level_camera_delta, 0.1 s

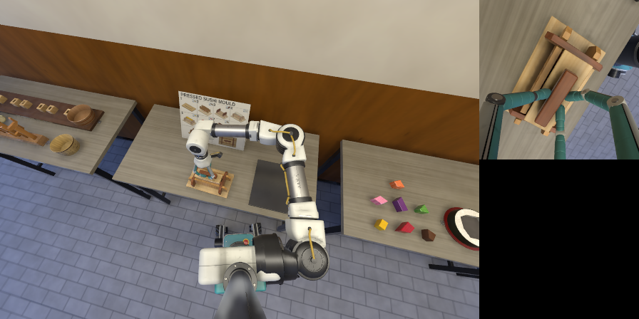R -172 908 337, -1 99 -11, -28 -11 -95, 20, tips 0 -21 200, 11 9 198, -12 9 199. Base. Camera 1019, 0 90 43, 100 0 0

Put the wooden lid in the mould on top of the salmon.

R499503503500500500485t500515495i499490498m501490498
